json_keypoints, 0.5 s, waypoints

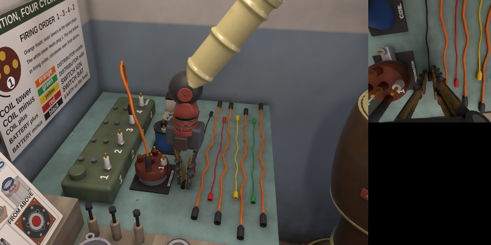R 537 -363 820, 4 3 -100, -60 80 0, 12. Base. Camera 969 184 1471, -51 -65 -55, -78 62 0
{"arm": {"points": [532.3, -366.9, 940.1, 546.6, -376.1, 820.2, 527.3, -350.0, 820.3]}, "base": [0.0, 0.0, 0.000]}

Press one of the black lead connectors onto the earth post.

{"arm": {"points": [532.0, -367.3, 947.4, 544.8, -375.1, 827.5, 528.2, -352.7, 827.6]}}
